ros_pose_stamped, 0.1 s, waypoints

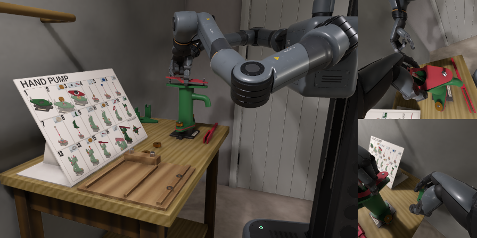R 550 -147 203, -7 49 -87, 99 13 0, 23, tips 16 19 124, 26 73 125, 6 44 75, -13 40 66. L 510 13 206, -1 1 -100, -24 97 1, 45, tips 17 -5 124, 27 -88 125, 6 -44 73, -13 -40 65. Base. Camera 397 1016 326, 13 -96 -26, -99 -14 1
right_pose: {position: {x: 0.5500, y: -0.1470, z: 0.2029}, orientation: {x: -0.637, y: -0.727, z: -0.168, w: 0.194}}
right_gripper: {position: 0.0227}
right_thumb: {thumb_x: 0.0165, thumb_y: 0.0193, thumb_z: 0.1236}
right_index: {index_x: 0.0259, index_y: 0.0734, index_z: 0.1246}
right_middle: {middle_x: 0.0056, middle_y: 0.0436, middle_z: 0.0749}
right_ring: {ring_x: -0.0131, ring_y: 0.0404, ring_z: 0.0664}
left_pose: {position: {x: 0.5103, y: 0.0129, z: 0.2065}, orientation: {x: 0.120, y: -0.993, z: -0.005, w: 0.005}}
left_gripper: {position: 0.0445}
left_thumb: {thumb_x: 0.0167, thumb_y: -0.0049, thumb_z: 0.1236}
left_index: {index_x: 0.0273, index_y: -0.0879, index_z: 0.1250}
left_middle: {middle_x: 0.0056, middle_y: -0.0440, middle_z: 0.0731}
left_ring: {ring_x: -0.0132, ring_y: -0.0404, ring_z: 0.0647}
base: {forward: 0.0000, left: 0.0000, turn_left: 0.000}

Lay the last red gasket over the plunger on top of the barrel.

right_pose: {position: {x: 0.5501, y: -0.1469, z: 0.2029}, orientation: {x: -0.637, y: -0.727, z: -0.168, w: 0.194}}
right_gripper: {position: 0.0230}
right_thumb: {thumb_x: 0.0156, thumb_y: 0.0189, thumb_z: 0.1233}
right_index: {index_x: 0.0261, index_y: 0.0739, index_z: 0.1248}
right_middle: {middle_x: 0.0056, middle_y: 0.0434, middle_z: 0.0742}
right_ring: {ring_x: -0.0134, ring_y: 0.0408, ring_z: 0.0662}
left_pose: {position: {x: 0.5115, y: 0.0130, z: 0.2063}, orientation: {x: 0.121, y: -0.993, z: -0.005, w: 0.005}}
left_gripper: {position: 0.0436}
left_thumb: {thumb_x: 0.0168, thumb_y: -0.0053, thumb_z: 0.1233}
left_index: {index_x: 0.0276, index_y: -0.0866, index_z: 0.1253}
left_middle: {middle_x: 0.0056, middle_y: -0.0440, middle_z: 0.0725}
left_ring: {ring_x: -0.0132, ring_y: -0.0404, ring_z: 0.0649}
